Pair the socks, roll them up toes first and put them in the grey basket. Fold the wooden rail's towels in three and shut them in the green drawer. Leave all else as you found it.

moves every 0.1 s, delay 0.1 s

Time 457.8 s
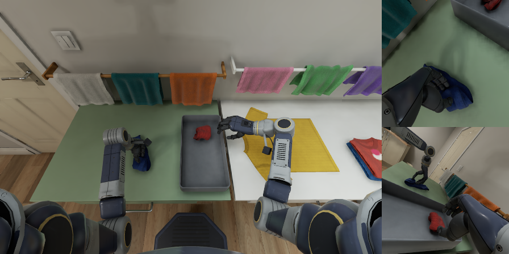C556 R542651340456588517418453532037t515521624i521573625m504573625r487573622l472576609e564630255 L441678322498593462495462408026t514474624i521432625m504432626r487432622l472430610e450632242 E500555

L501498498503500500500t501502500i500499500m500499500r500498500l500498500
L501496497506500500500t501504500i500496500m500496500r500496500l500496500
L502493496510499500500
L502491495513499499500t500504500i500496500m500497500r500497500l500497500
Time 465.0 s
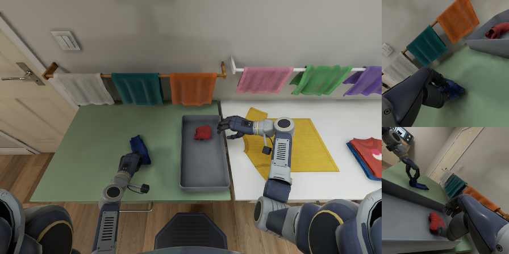C556 R542651340456588517418453532037t515521624i521573625m504573625r487573622l472576609e564630256 L443677316502592540496540408003t517458622i522440626m504440625r487445622l473443609e458622199 E500555

L499493505485499501500i498513495
L498492506484498500500t501484493
L498492507483499500500
L498493507484499501500
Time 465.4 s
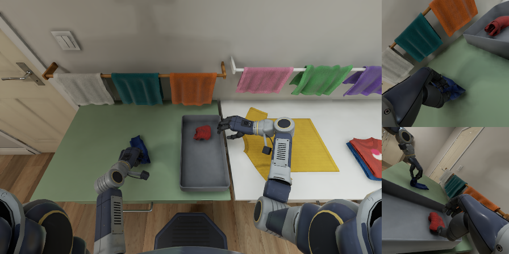C556 R542651340456588517418453532037t515521624i521573625m504573625r487573622l472576609e564630256 L443673319501599515498515401003t516459622i520440625m504441625r487446622l473444609e463627212 E500555

L498494507484498501500
L499496508484498500500
L499498508484498500500
L499499508485496499500t501483493
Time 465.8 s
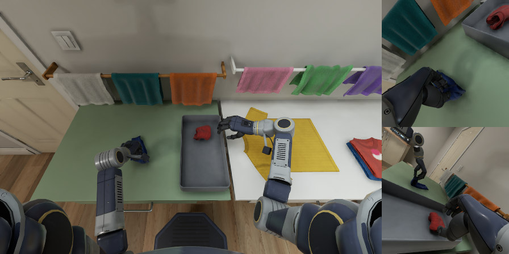C556 R542651340456588517418453532037t515521624i521573625m504573625r487573622l472576609e564630256 L442672321500600490501490400003t516459622i520440625m504441625r487446622l473444609e456631226 E500555

L499499508486494499500
L498500508486494499500
L497500508486494498500r500501500l500501500
L497500508486494498500
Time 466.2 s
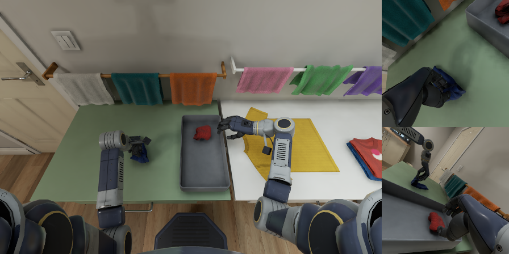C556 R542651340456588517418453532037t515521624i521573625m504573625r487573622l472576609e564630255 L441672325505595469510469405003t516459623i520440625m504441625r487446622l473444609e450632241 E500555

L497500508485494499500
L497500508485494499500i500513496
L497501508486493498500
L496502509487493497500m501505498
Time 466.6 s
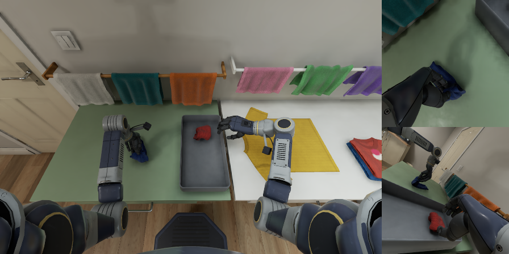C556 R542651340456588517418453532037t515521624i521573625m504573625r487573622l472576609e564630255 L440672328511586449518448416002t516459623i521441626m504441625r487447622l473445609e444630256 E500555

L496504509487494496500
L495506508486494496500i499513495m500506498
L495507508487493497500
L496508507488494497500t502482493
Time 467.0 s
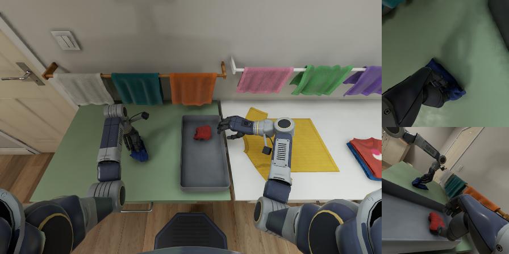C556 R542651340456588517418453532037t515521624i521573625m504573625r487573622l472576609e564630255 L439674331520574436522433429002t516459623i521441626m504442625r487447622l473445609e442626266 E500555

L497508506489495497500
L497507504492497497500r500501500l500501500
L498506502495498498500m501506498
L499503500498499499500t502481492i499513495
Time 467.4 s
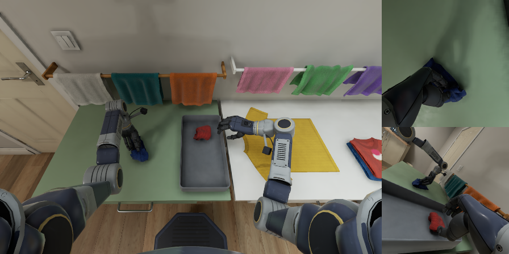C556 R542651339456588517418453532037t515521624i521573625m504573625r487573622l472576609e564630255 L437677333528562426522421443002t516459623i521441625m504442625r487447622l473445609e439618279 E500555

hold
hold
Li500514495
hold
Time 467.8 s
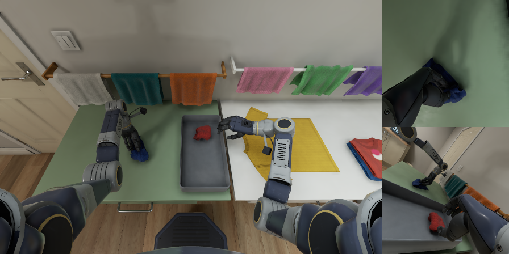C556 R542651339456588517418453532037t515521624i521573625m504573625r487573622l472576609e564630255 L437677333529562427522421443002t516459623i522442626m504442625r487447622l473446609e439618279 E500555

hold
Lr500501500
L500500499l500501500
L499501500502500501500t501485494i498511496m500505498r500499500l500500501
L499502501504500502500t500496498i499505498m500502499r500496500l500496501
L498504501506500502500t499505501i499501500m500499500r500493500l500494500
L498505501508501503500t499507501i500499500m500498500r500493500l500493500
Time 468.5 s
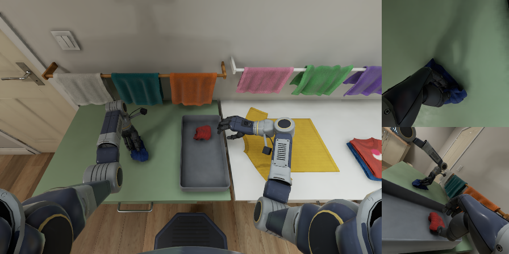C556 R542651339456588517418453532037t515521624i521573625m504573625r487573622l472576609e564630255 L437678334527565429524424439003t516460624i521442625m504442625r487446622l473444610e439620277 E500555

L498504501509501504500t499507501i500498500m500498500
L499502501511500504500t500506500i500497499m500498500r500497500l500496500
L500500500512500504500i500498500
L500500499512500504500i500498500m500498500r500498500l500498500
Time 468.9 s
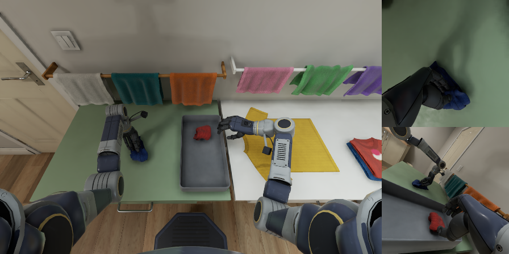C556 R542651339456588517418453532037t515521624i521573625m504573625r487573622l472576609e564630255 L436680335523575438527434430012t515468625i521440625m504440625r487440622l472438610e440623271 E500555

L500500498512500504500t500499500
L500500498511500504500t500501500i500498500m500498500r500497500l500498500
L500500499511500504500r500498500
L500500499512500505500t500502500i500498500m500498500r500498500l500497500
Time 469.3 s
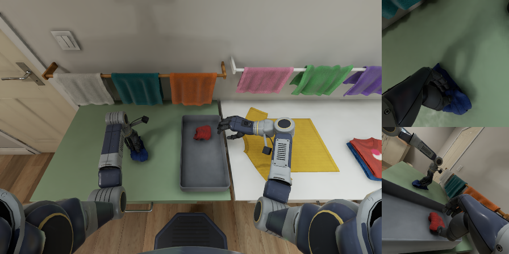C556 R542651340456588517418453532037t515521624i521573625m504573625r487573622l472576609e564630255 L436681336517587454531451418017t515469624i521437625m504438625r487437622l472435609e444629259 E500555

L500499499512500505500m500498500
L500499498512500504500t500502500i500498500m500497500r500498500l500498500
L501500498512500504500t500502500i500498500m500498500
L501500498512500504500t500504500i500497500m500497500r500497500l500497500
